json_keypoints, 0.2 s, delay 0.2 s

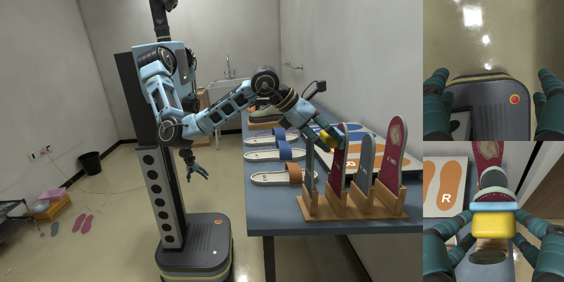R 570 -466 1033, 67 -1 -74, 0 -100 1, 50, tips 18 -33 130, 19 34 131, -19 33 131, -19 -32 131. L 14 274 497, 16 24 -96, 99 -7 15, 112, tips 19 66 131, 19 -66 131, -19 -66 131, -19 66 131. Base. Camera 365 -1043 1281, -15 92 -37, 98 11 -14
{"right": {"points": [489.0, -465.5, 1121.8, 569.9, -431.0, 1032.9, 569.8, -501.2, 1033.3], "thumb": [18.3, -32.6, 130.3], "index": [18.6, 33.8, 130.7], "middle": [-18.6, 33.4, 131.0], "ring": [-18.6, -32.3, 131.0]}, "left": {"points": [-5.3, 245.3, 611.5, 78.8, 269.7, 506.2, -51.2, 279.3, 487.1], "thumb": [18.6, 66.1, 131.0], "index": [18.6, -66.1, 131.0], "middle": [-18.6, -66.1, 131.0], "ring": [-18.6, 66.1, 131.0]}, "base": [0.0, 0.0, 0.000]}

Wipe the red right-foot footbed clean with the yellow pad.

{"right": {"points": [490.5, -464.9, 1104.6, 571.1, -437.6, 1015.6, 571.1, -493.2, 1015.9], "thumb": [18.2, -12.1, 125.4], "index": [16.6, 1.8, 120.7], "middle": [-20.6, 0.4, 120.0], "ring": [-20.6, -0.3, 119.9]}, "left": {"points": [-5.0, 245.3, 611.4, 79.1, 269.7, 506.2, -50.9, 279.3, 487.0]}, "base": [-0.1, 0.2, 0.000]}
